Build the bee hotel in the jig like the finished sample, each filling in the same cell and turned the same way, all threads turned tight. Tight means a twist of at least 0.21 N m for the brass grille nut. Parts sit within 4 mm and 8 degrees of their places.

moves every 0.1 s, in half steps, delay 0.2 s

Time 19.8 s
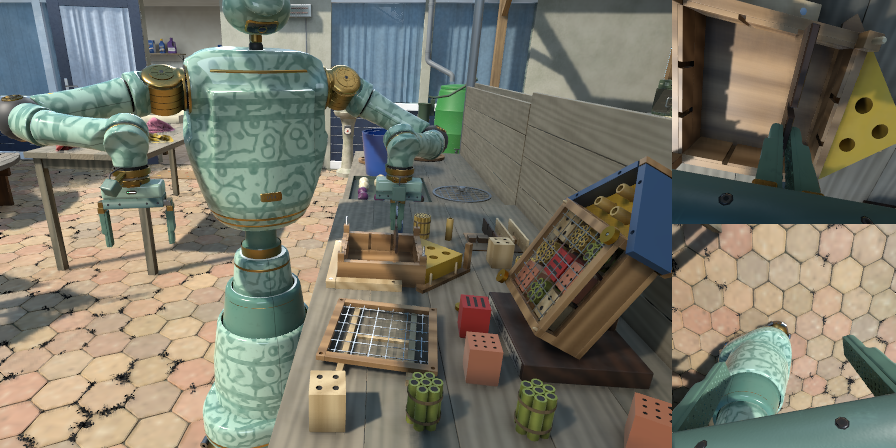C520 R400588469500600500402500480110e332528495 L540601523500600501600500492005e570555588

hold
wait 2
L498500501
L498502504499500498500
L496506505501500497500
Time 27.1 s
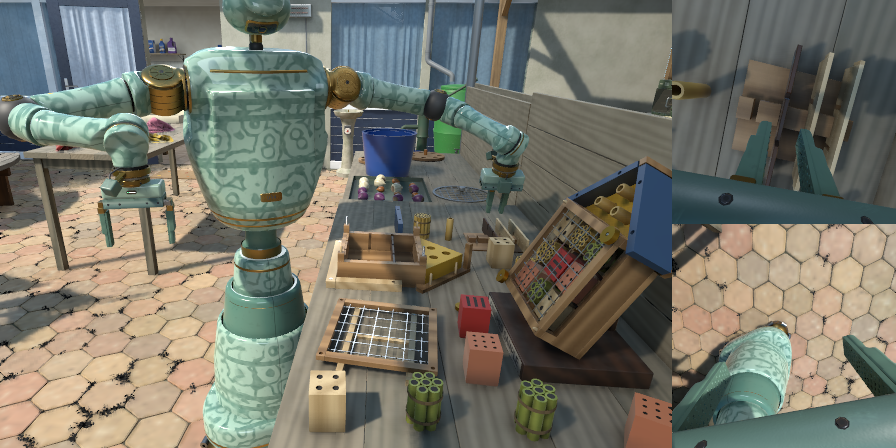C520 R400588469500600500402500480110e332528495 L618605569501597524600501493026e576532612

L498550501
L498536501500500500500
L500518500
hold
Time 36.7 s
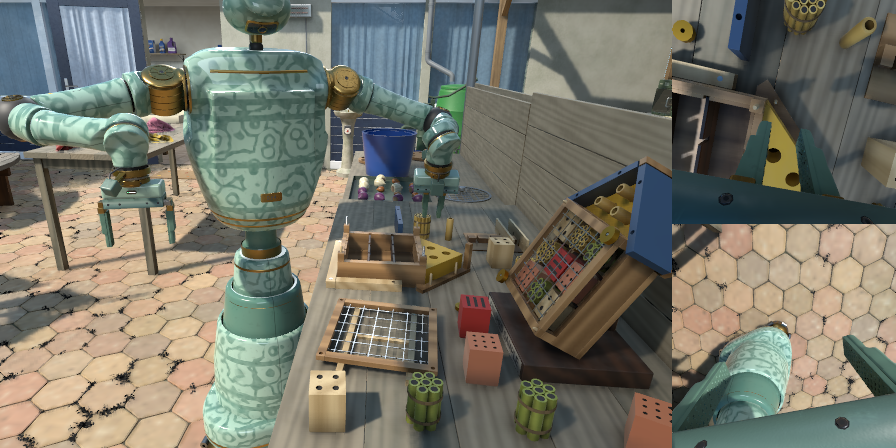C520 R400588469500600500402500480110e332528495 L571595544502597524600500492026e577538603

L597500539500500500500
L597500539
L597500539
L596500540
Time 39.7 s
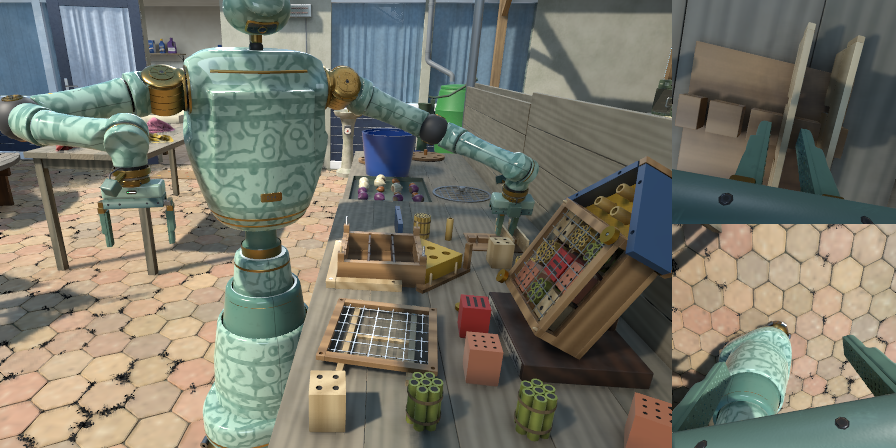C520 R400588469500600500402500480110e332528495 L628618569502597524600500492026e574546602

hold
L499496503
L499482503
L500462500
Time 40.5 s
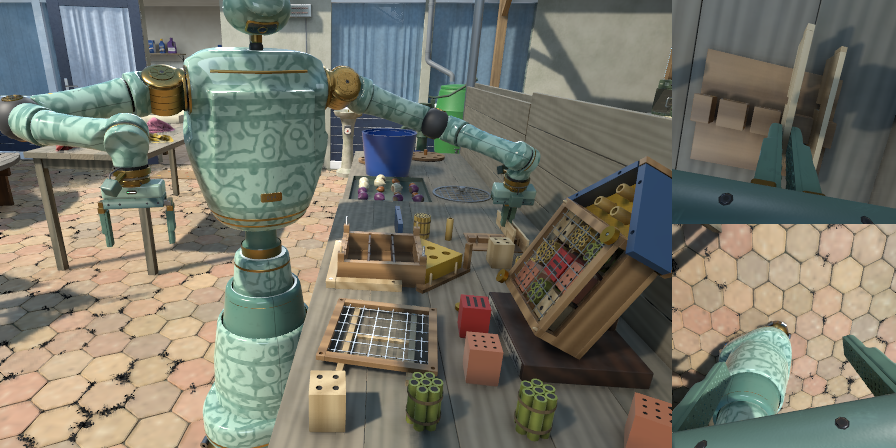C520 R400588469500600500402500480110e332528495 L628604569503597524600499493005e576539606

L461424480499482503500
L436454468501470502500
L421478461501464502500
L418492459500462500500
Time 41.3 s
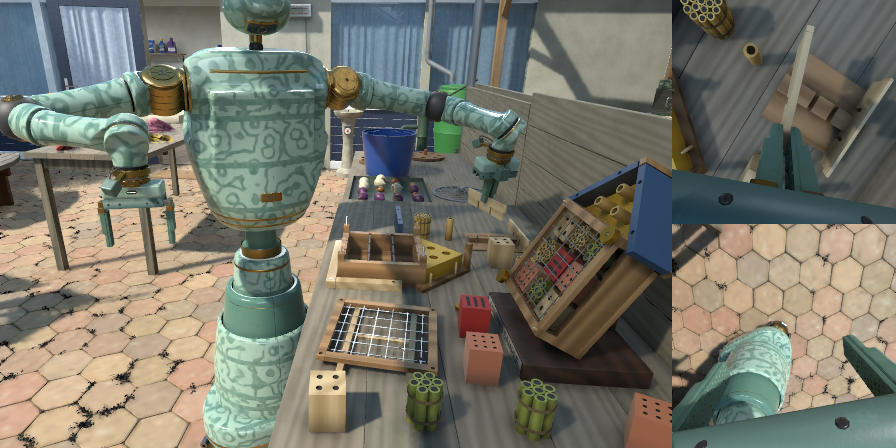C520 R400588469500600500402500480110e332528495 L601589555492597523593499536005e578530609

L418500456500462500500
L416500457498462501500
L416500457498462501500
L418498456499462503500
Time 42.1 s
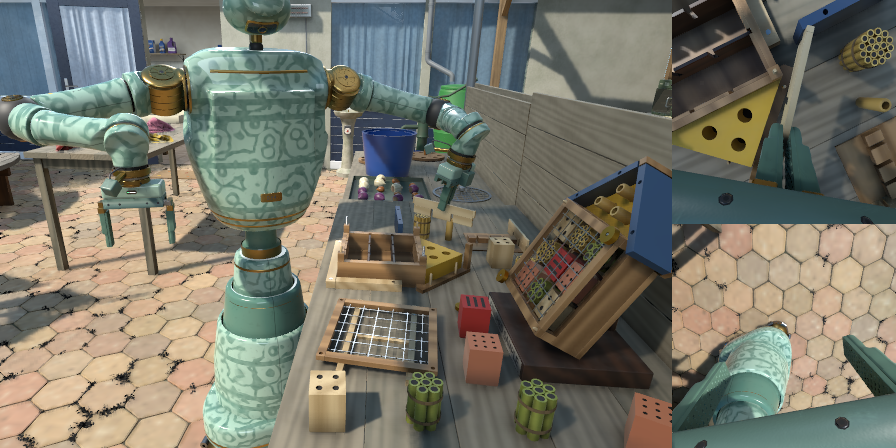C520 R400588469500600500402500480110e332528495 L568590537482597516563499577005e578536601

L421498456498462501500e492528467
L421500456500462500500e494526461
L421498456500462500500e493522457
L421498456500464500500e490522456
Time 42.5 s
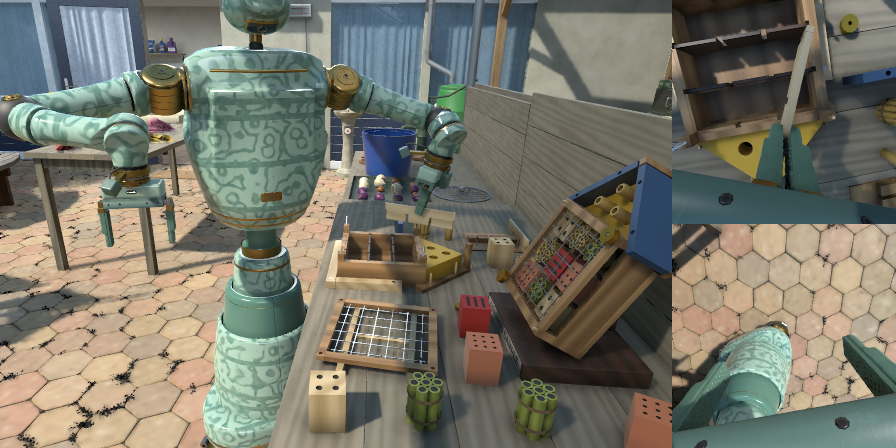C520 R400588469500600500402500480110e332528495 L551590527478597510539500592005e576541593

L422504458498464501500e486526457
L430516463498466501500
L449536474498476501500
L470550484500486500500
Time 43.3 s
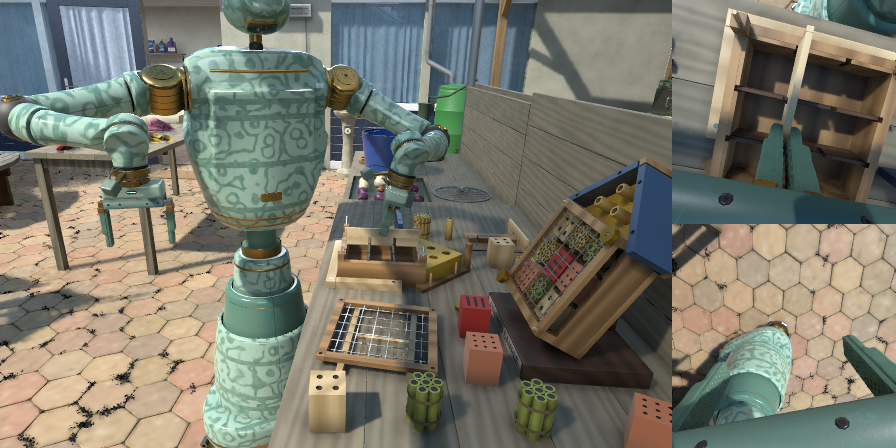C520 R400588469500600500402500480110e332528495 L531602516476597502507500600005e570553582

hold
hold
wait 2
L498500501501500502500
L497504499
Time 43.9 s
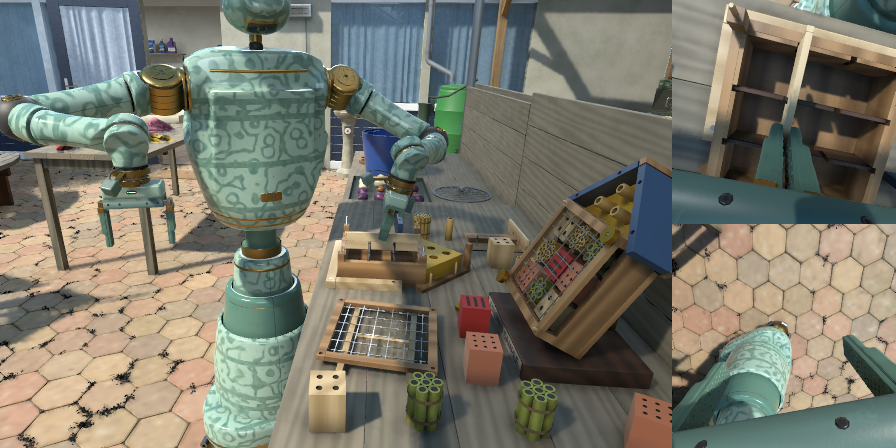C520 R400588469500600500402500480110e332528495 L531603516476597501507500600005e570553582

L500508500
L500510500
L500510500
L498512501
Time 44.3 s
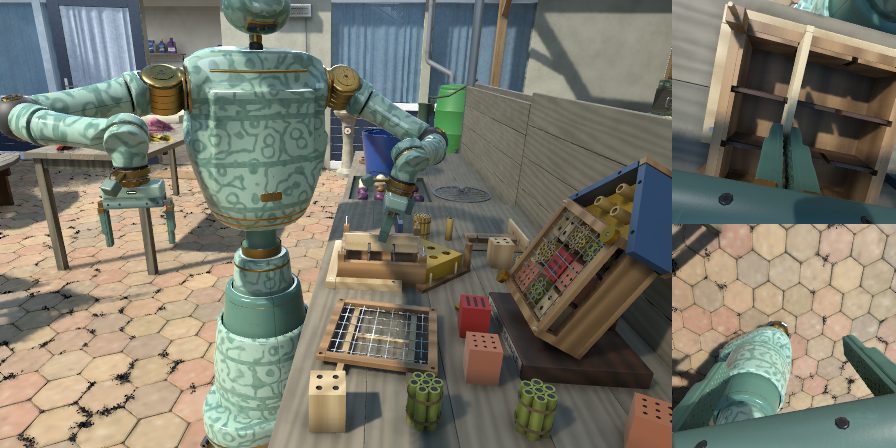C520 R400588469500600500402500480110e332528495 L531604516475597502507500600005e570554582

L499512503
L501510502
L500510500
L500510500
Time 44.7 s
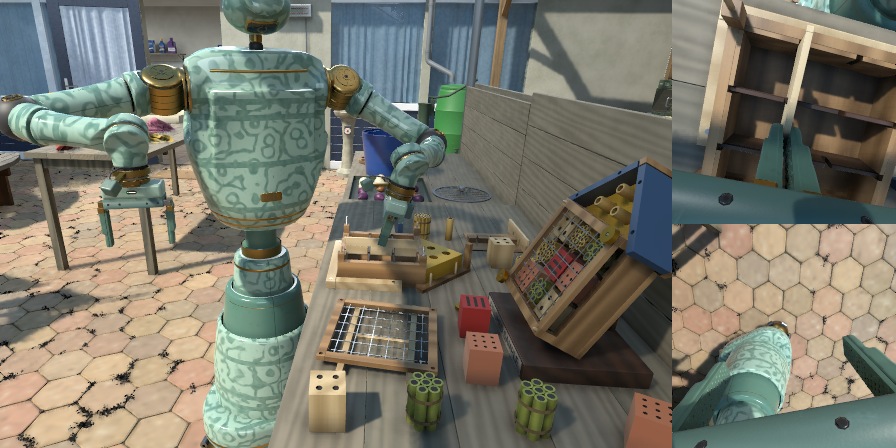C520 R400588469500600500402500480110e332528495 L531607516475597502507500600005e569555583

L500510500
L500510500
L498512501
L499512503
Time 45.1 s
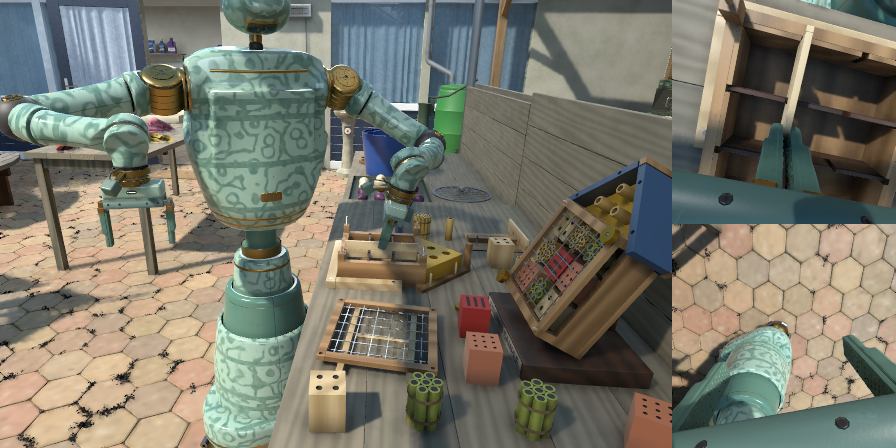C520 R400588469500600500402500480110e332528495 L531609516475597502507500600005e569556583

L500510500e493512504
L500510500
L498510501
L500510500
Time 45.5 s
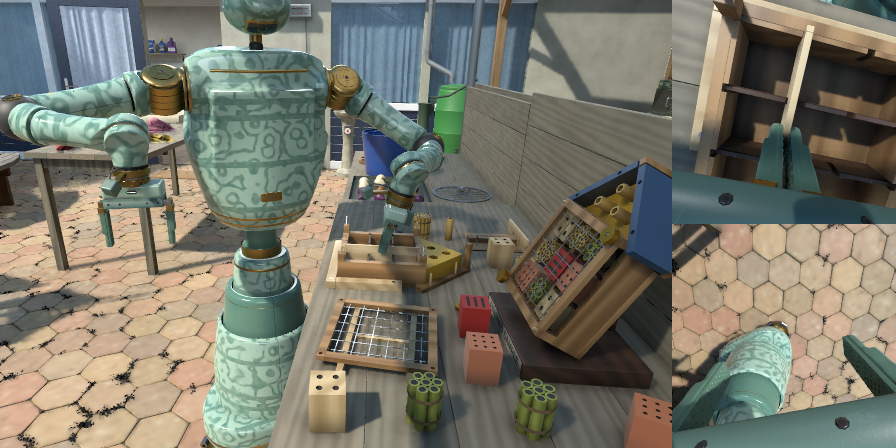C520 R400588469500600500402500480110e332528495 L531612516475597502507500600005e567558583

L500510500
L500512500
L498512501
L499510503
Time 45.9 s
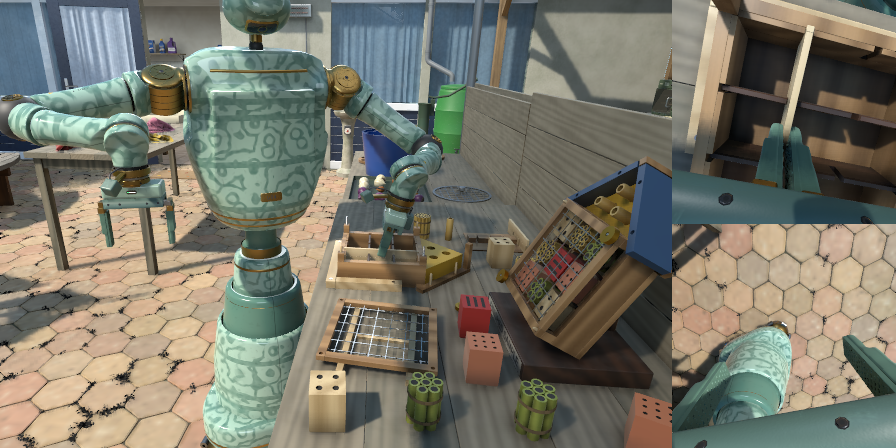C520 R400588469500600500402500480110e332528495 L531614516475597502508500600005e567559583

L499510503
L500510500
hold
L500500500
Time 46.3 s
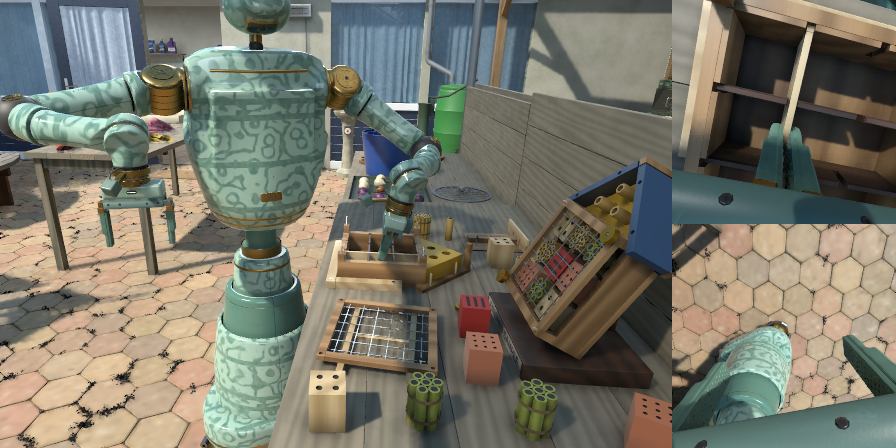C520 R400588469500600500402500480110e332528495 L531616516475597502508500600005e566560584

hold
hold
hold
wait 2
L500500500500500500511
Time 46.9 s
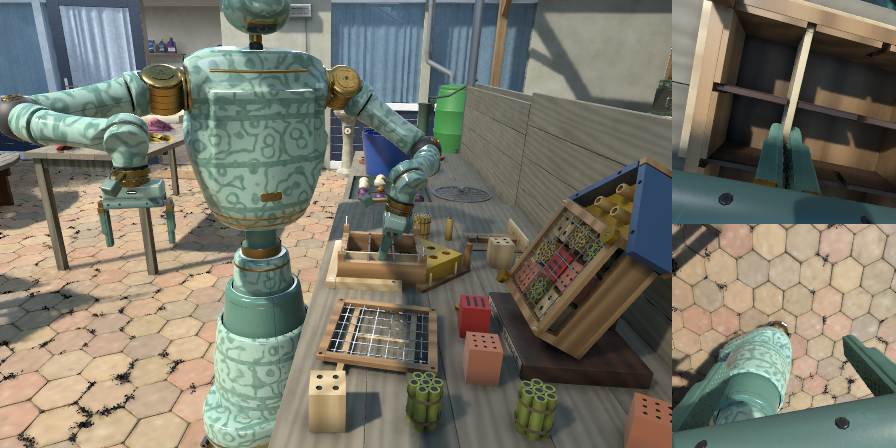C520 R400588469500600500402500480110e332528495 L531616516475597502507500600005e566560584

hold
hold
hold
L500492500
L500472500
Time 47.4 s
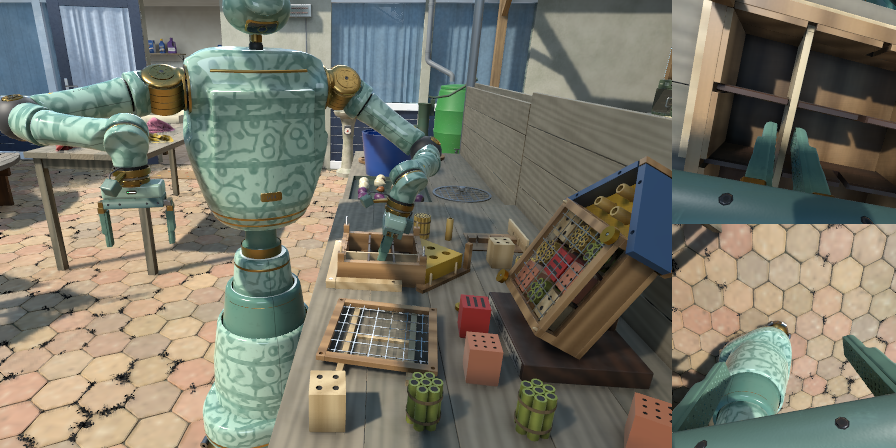C520 R400588469500600500402500480110e332528495 L531616516475597502507500600016e566560584

L500450500
L501428502
L509418506500504500500
L537430519501516497500
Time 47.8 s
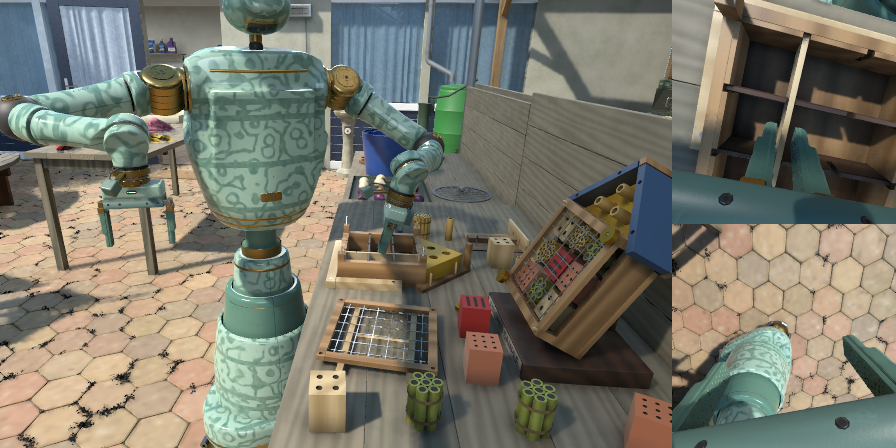C520 R400588469500600500402500480110e332528495 L531606516475597502507500600016e569555583

L564452532499528496500
L582476541499534496500e520468544
L587494545499536496510e513476549
L589502547498538494500e510476548
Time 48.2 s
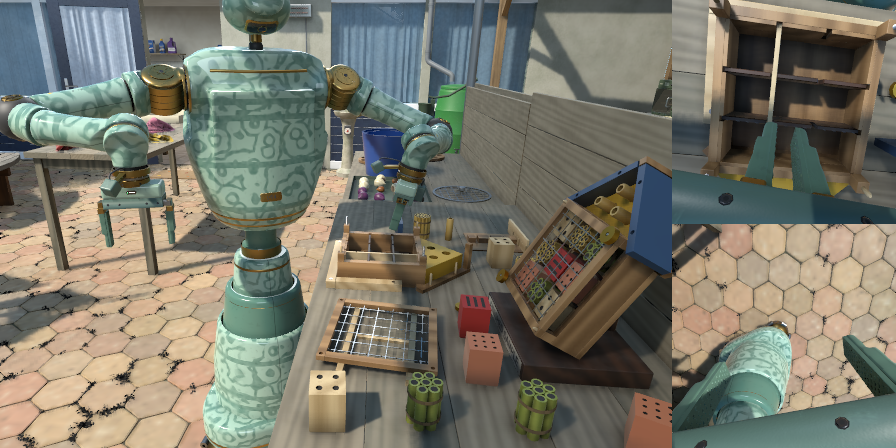C520 R400588469500600500402500480110e332528495 L543595522479598505525500597016e574546588

L589500544498538494500
L591500543498536494500
L592502545497538495500
L590502546497538495500
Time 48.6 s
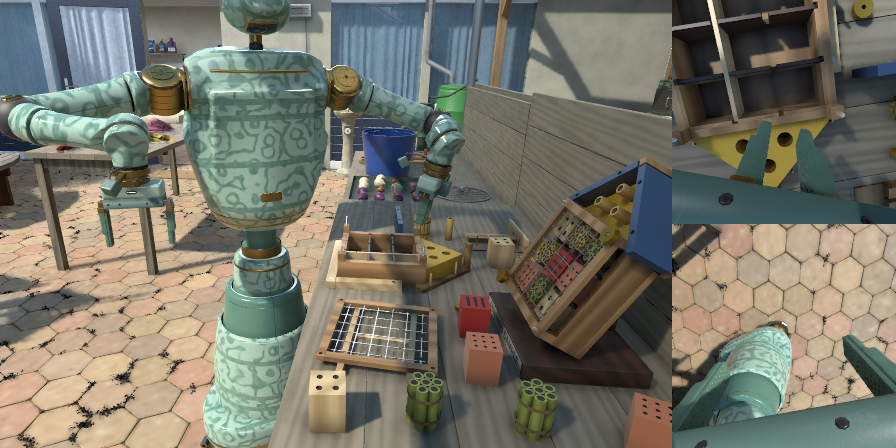C520 R400588469500600500402500480110e332528495 L564595533485598509553500585026e576540599

L589500544497538495500
L588500543495538496500
L589502544495538496500
L591500543494538494500
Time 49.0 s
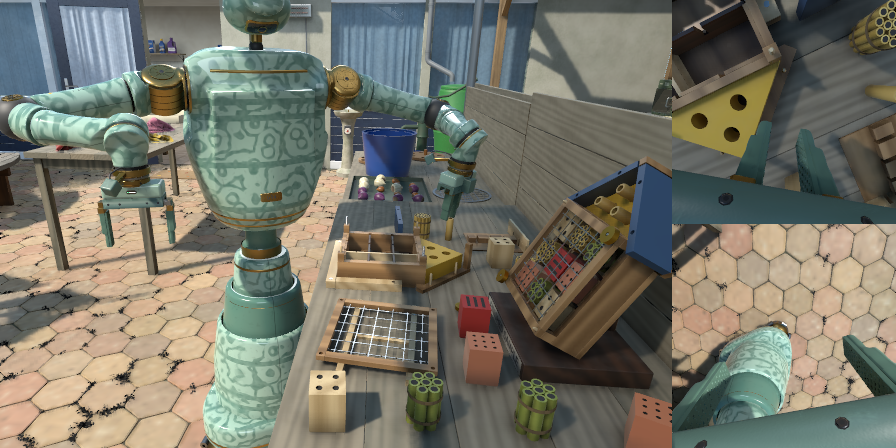C520 R400588469500600500402500480110e332528495 L581596541490599509572501569026e577534607

L590500541494538494500
L588500543495538496500
L588500543495538496500
L588500543495538496500
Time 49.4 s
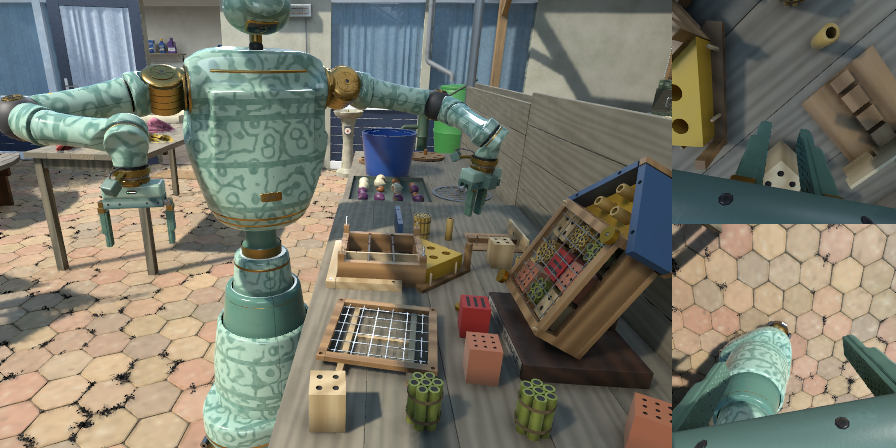C520 R400588469500600500402500480110e332528495 L601596551495600508589501546026e577528612

L588500543493538497500
L588500543493538497500
L587500541493538497500
L585500538494536499500
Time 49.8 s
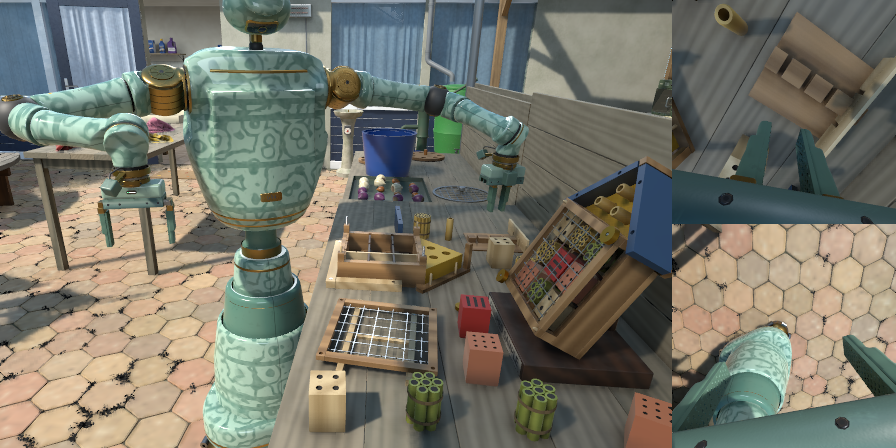C520 R400588469500600500402500480110e332528495 L620596560499600504598501520026e577526614

L575502534494532499500
L558502526496526498500
L537500516499518498500
L516498506
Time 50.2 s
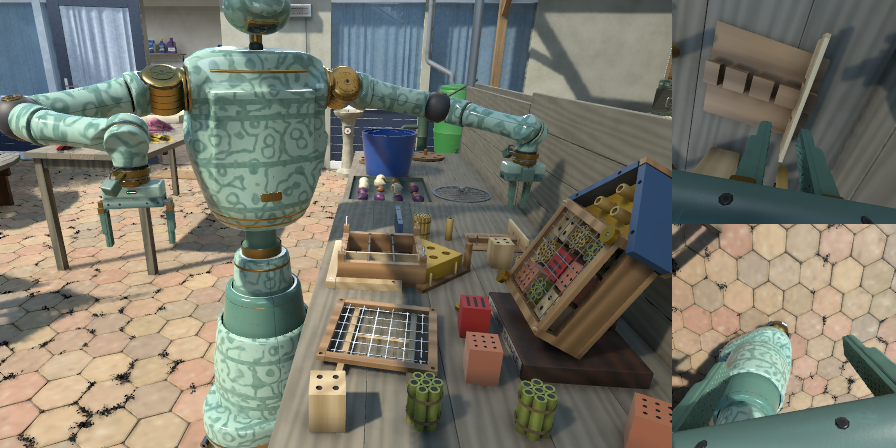C520 R400588469500600500402500480110e332528495 L636596568499600500600501497026e577531609

L504500499
hold
hold
L500518500
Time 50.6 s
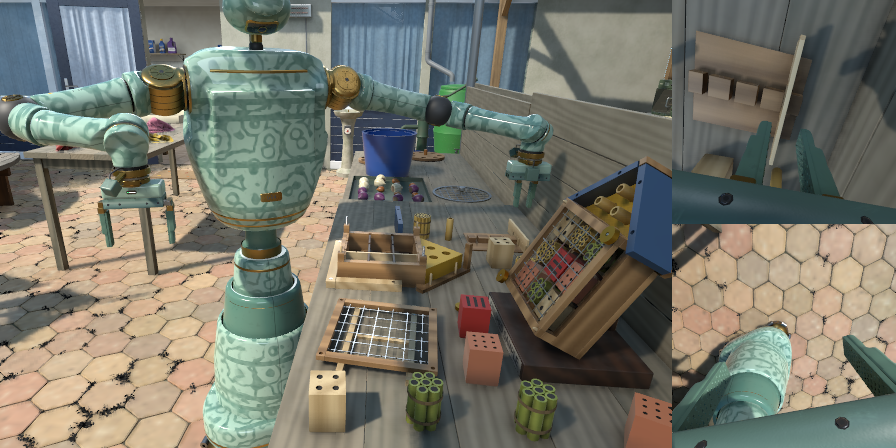C520 R400588469500600500402500480110e332528495 L638596569500600500600500493026e577533607

L500538500
L500556500
L500568500499502498500
L500570500
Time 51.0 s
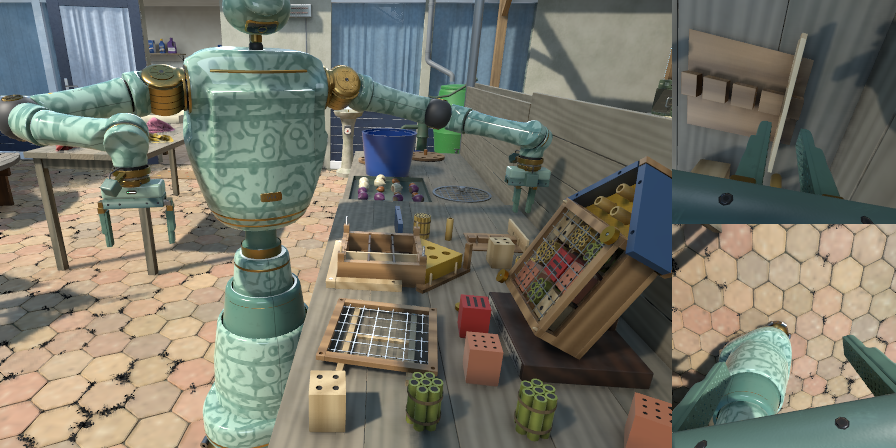C520 R400588469500600500402500480110e332528495 L638603569500600501600500493026e577537605

L500562500500500500500
L500548500
L500534500
L500516500
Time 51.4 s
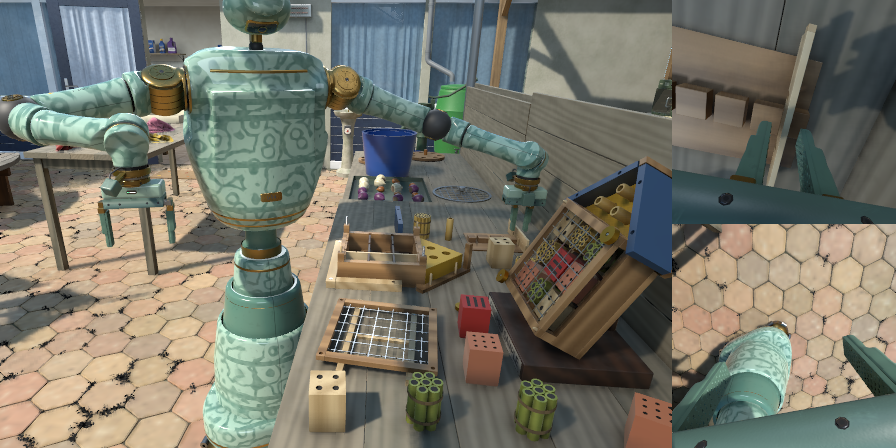C520 R400588469500600500402500480110e332528495 L638617569499600500600501492026e575544599

hold
hold
hold
hold
L498500501500500500474
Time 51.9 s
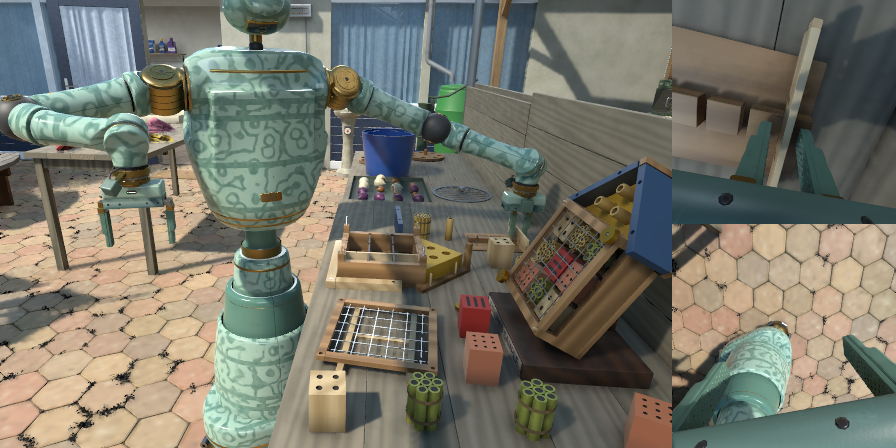C520 R400588469500600500402500480110e332528495 L638619568500600500600500492026e575545598

hold
hold
hold
L500496500
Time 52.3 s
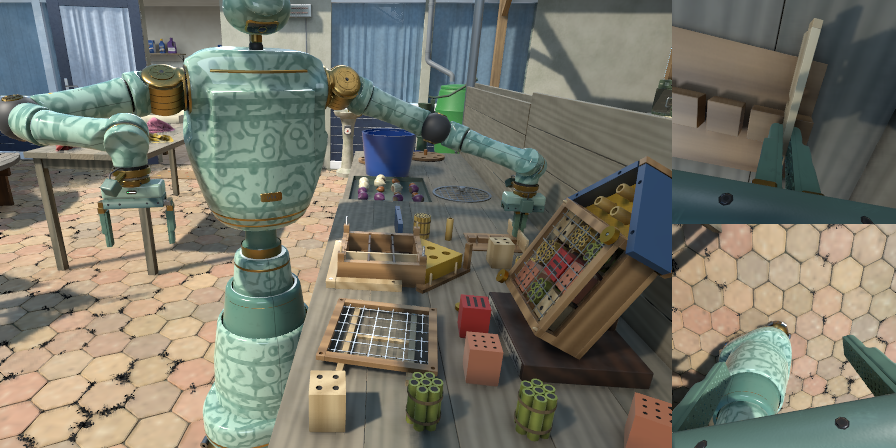C520 R400588469500600500402500480110e332528495 L638619569500600500600500492005e575545598

L500482500
L501462502
L501438502
L498420501
L494404499498502501500
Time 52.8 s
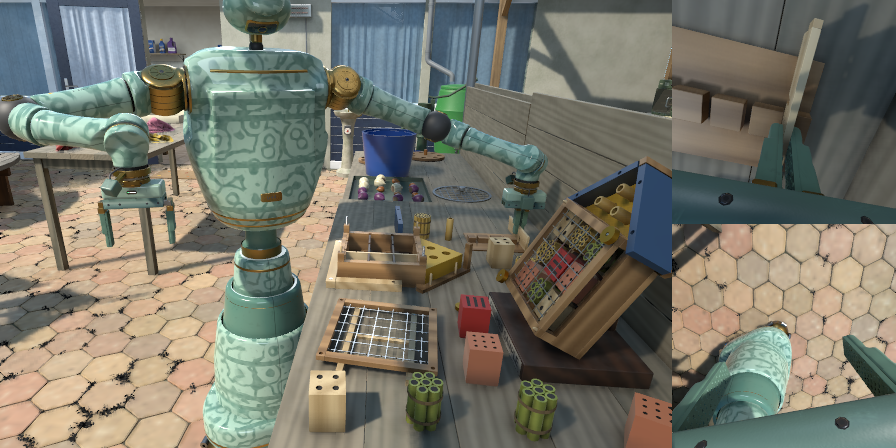C520 R400588469500600500402500480110e332528495 L638614569500600500600500493005e576541602

L485400495498506501500
L461422488500518500500
L431452479500530500500
L415480472499536503500
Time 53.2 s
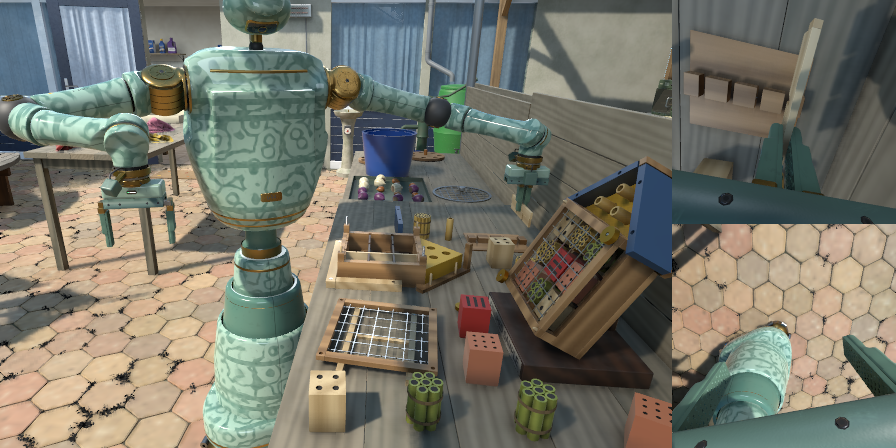C520 R400588469500600500402500480110e332528495 L634593567501600500599499486005e577529612

L408494470498536504500
L408500470499536503500
L409500471499538503500
L409500471499538503500
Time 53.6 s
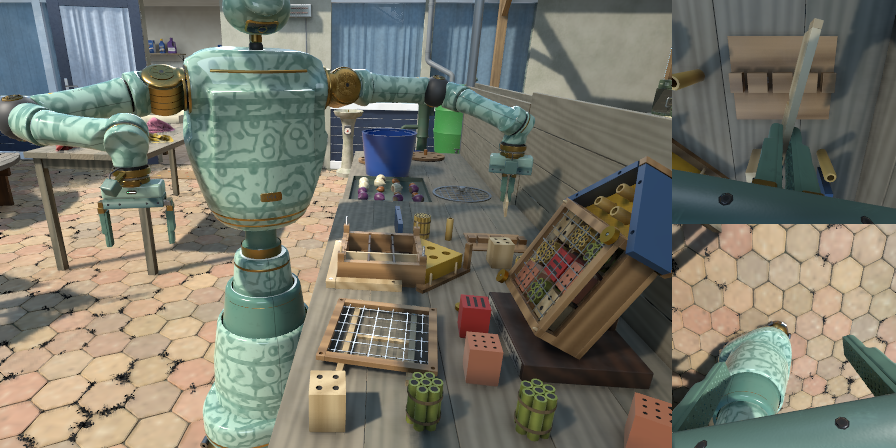C520 R400588469500600500402500480110e332528495 L616590560501600500592499461005e576514618

L411500470499538503500
L411500470499538503500
L412498469498538501500
L412498469498538501500
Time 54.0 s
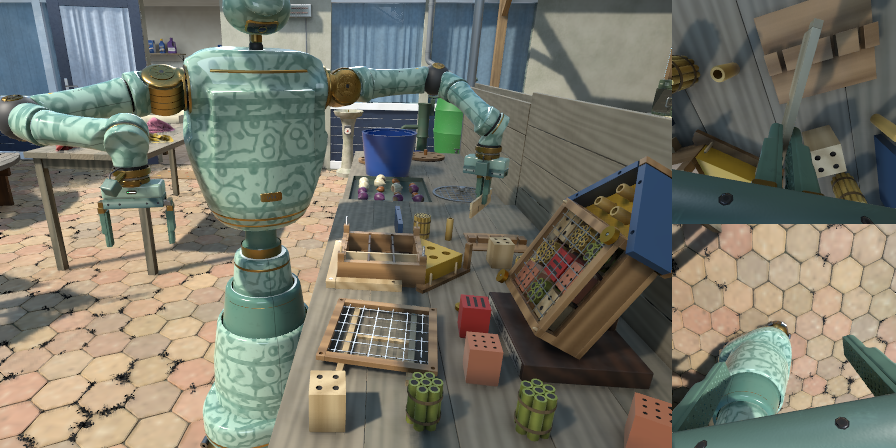C520 R400588469500600500402500480110e332528495 L599590555500600500580500439005e576510618

L411498470498538501500
L411498470498536501500
L414500471500536500500
L414500471501538502500
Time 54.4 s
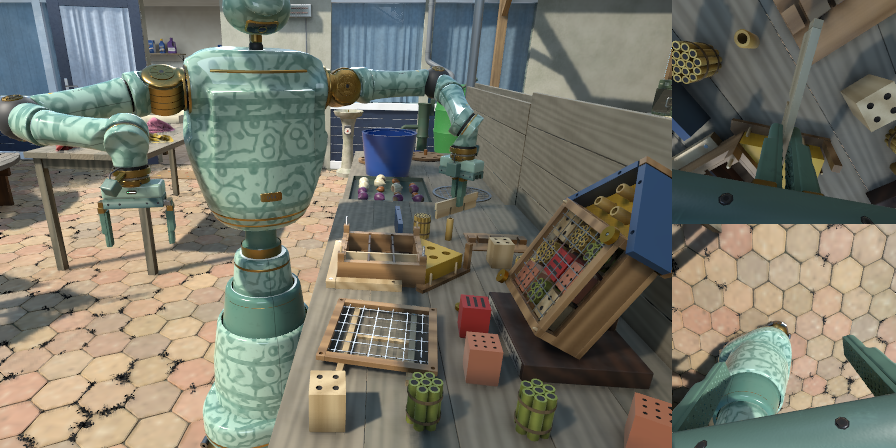C520 R400588469500600500402500480110e332528495 L580590548501600500559499420005e577516617

L414498471499538503500
L412498469498536501500
L412498469500536500500
L412500469500538500500
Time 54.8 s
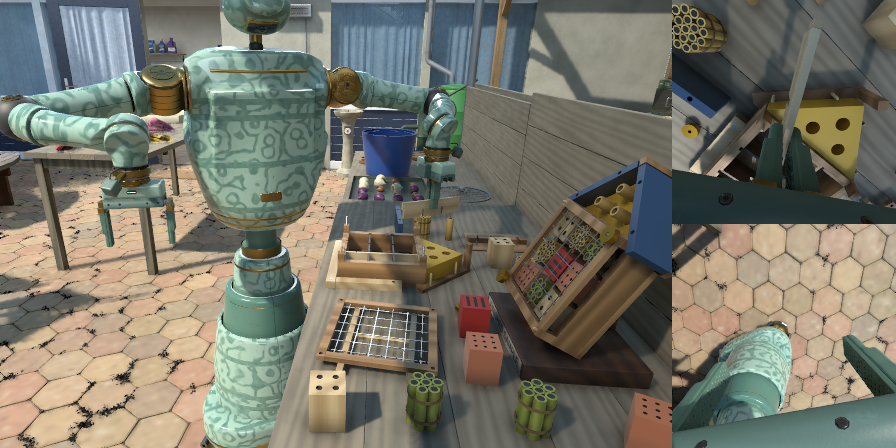C520 R400588469500600500402500480110e332528495 L559590541500600500532500405005e576534611

L412500469500538500500
L415506472500536500500
L423516474498532501500
L442536481499524503500
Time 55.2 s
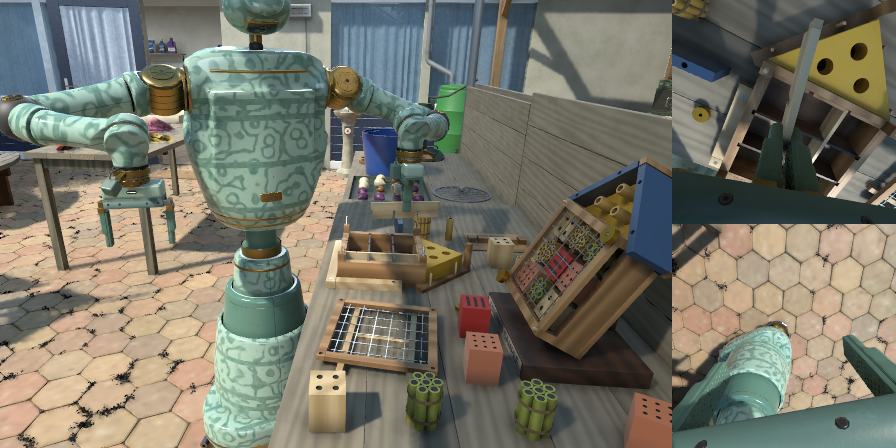C520 R400588469500600500402500480110e332528495 L543590535500600500508500400005e574547597

L465550490499514503500
L486552497
L496542501e479532512
L498522501499500498500
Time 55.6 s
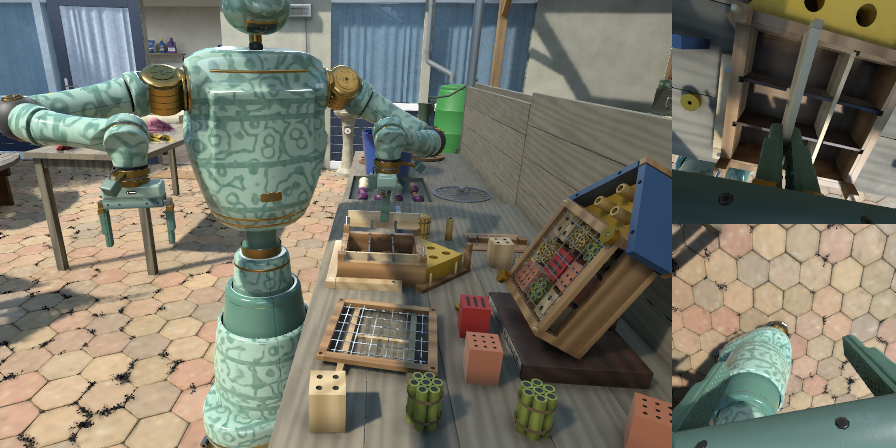C520 R400588469500600500402500480110e332528495 L532599531499600500493500400005e569557592

hold
L501500502
hold
hold
